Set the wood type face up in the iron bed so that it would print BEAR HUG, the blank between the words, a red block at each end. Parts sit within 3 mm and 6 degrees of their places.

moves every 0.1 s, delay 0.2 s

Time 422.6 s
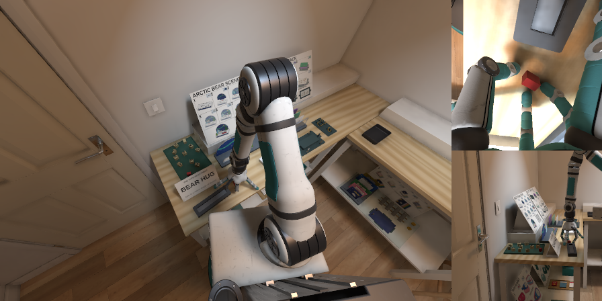C556 R513717346500600500504500600043t500471647i612464630m518525647r484522647l390464632e520555327

R501478499l498499497
R501476500m499499500
R499484501500498500500l498499498
R497495501500497500500l498499498
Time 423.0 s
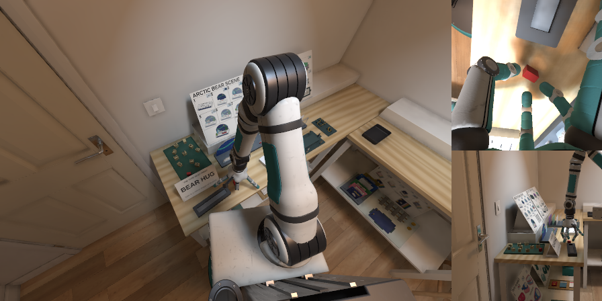C556 R513711346500600500504500600041t500472646i612463629m517523647r484523647l390465632e522551323

hold
Rl496499496
R501499499
hold
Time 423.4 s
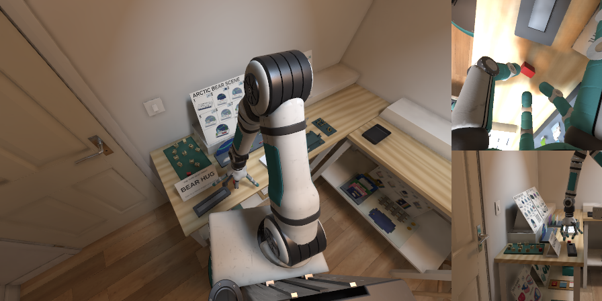C556 R512709346500600500501500600041t500472646i612463629m517523647r484523647l391464633e522548319

R501500499t500501500m499498500r501499500
R501508499500501500500t500504500m497496500r503496500
R500515498t500508501m495493500r505493500
R500514498500501500500t500510501m493491500r506491500
R501509499t500511500m493490500r507490500
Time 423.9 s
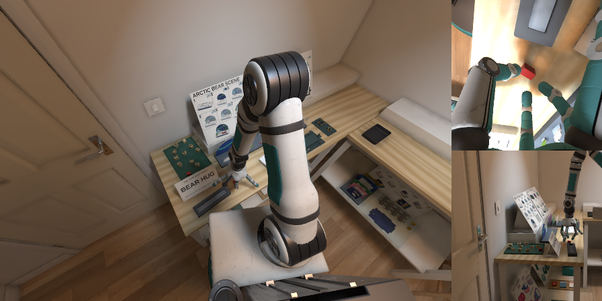C556 R512711346500600500502500600036t500474646i612463629m515521647r485521647l391465632e522549321

R502504499t500503499m498498499r502497499l497499497
Rt500504497i497501503m498496497r502498498l499500499
R501500499i495502504l501500501
Rt500507498i494502505m496493497r502497499l502500502
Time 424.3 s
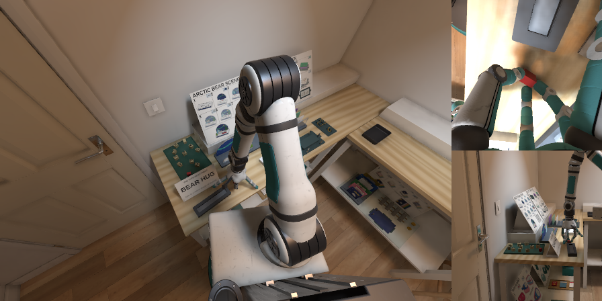C556 R512715346500600500503500600020t500481647i612463629m511516648r491512647l391465632e520553324

Ri494502505l502500501
hold
Rt500505498i496501503m497492497l502501501
R501499499i495502504r502499499l504502503
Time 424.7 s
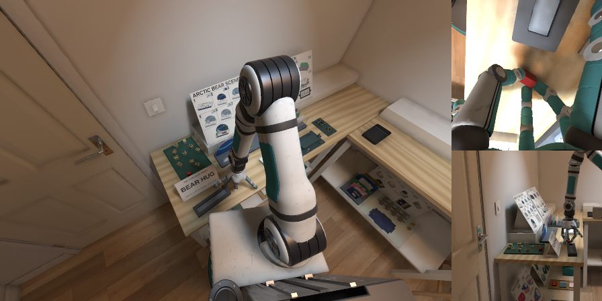C556 R512715346500600500503500600018t500483647i606465635m511517648r492511646l394465635e520553324

R501494499i495502504l506502504
R501487499
R501480499
R500477498500499500500
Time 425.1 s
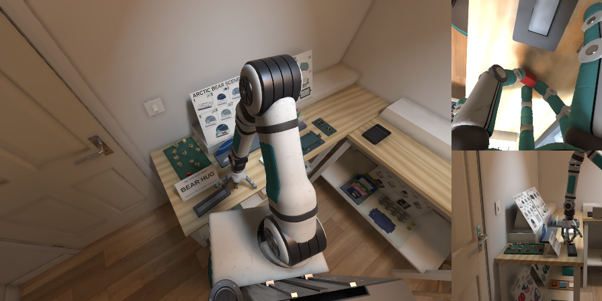C556 R512713346500600500503500600018t500483647i601467639m511516648r492511646l398467638e520552324

R493480492500495500500
R484486485500490500500
R478492479500486500500
R475497477499484500500
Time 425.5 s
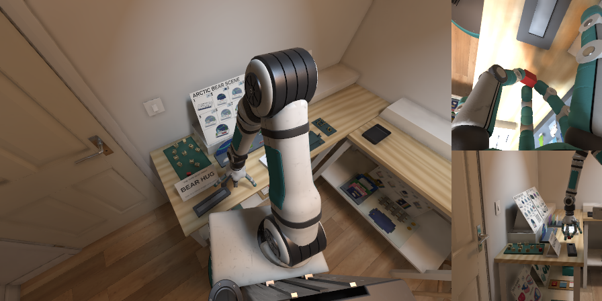C556 R510705344500600500498500600018t500483647i600468640m511516648r492511646l400467639e522546316

R477502478499484500500
R481506481500487501500
R490510488500493501500
R497512496m496492496r502500500
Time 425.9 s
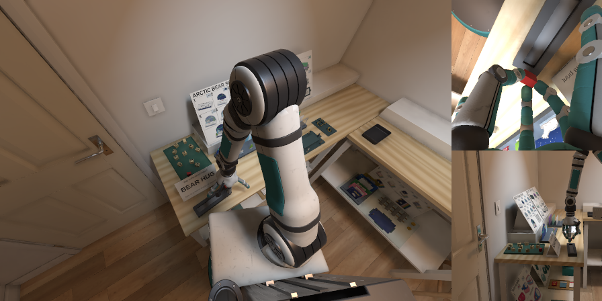C556 R500705335501600500475500597018t500483647i600468640m511516648r492511646l400467639e516544310

R500508500
hold
hold
hold
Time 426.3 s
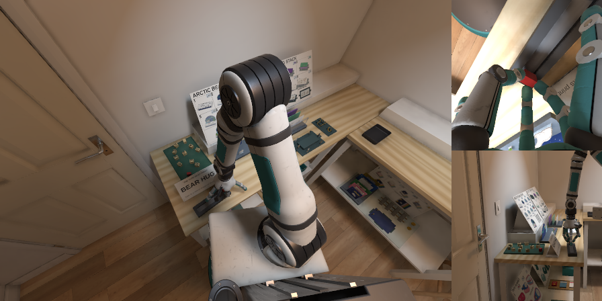C556 R498709333500600500472500596018t500483647i600468640m512516648r493511646l400467639e511547312

R503501499
R503503500
R502504500
R501505500
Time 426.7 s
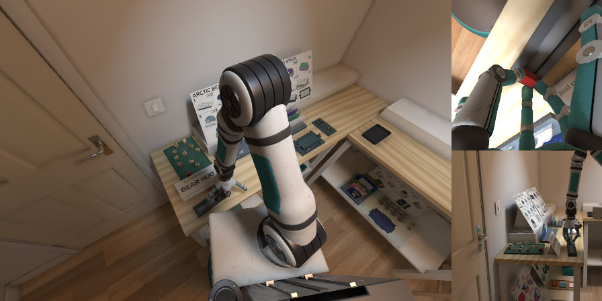C556 R498709333500600500472500596018t500483647i600468640m512516648r493511646l400467639e511547313

R502504500
R503502500
R502502500
R501503500
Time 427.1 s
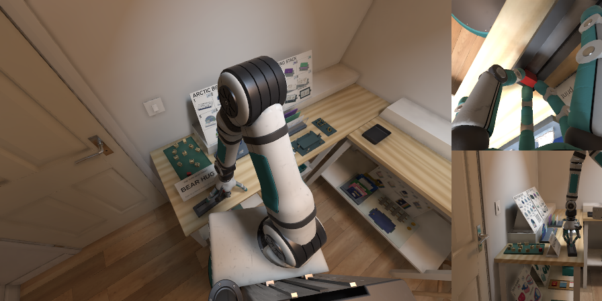C556 R498711333500600500472500596018t500483647i600468640m512516648r493511646l400467639e511549315

hold
R501500499
hold
hold
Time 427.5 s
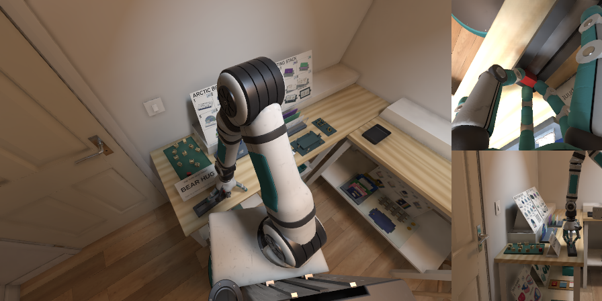C556 R499712333500600500472500596018t500482647i600468640m512516648r493511646l400467639e510550316

Rt500502499m498496498r501500500
R501499499t500499500m500499500r500499500
Rm500501500r500501500
Rm501501500r499501500
Rt500499500r499502500
Rm501501500r499502500
Rt500495500i501500499m503504500r497505500l499500499
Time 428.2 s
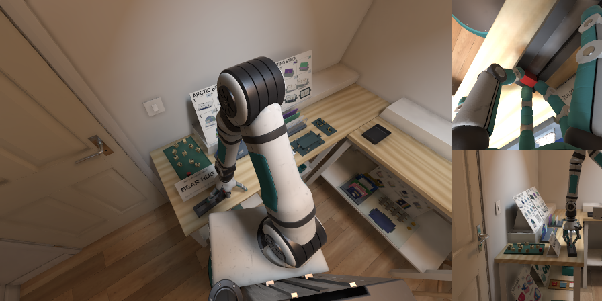C556 R499712333500600500472500596020t500481648i600468640m512517648r492512646l400467639e510550316

Rt500493499i507498495m505507499r494508500l493498495
Rt500492499i510497493m505507499r492509501l491497494
Ri510496492m503504499r494507501l492497494
Ri507497494m501501500l493498495
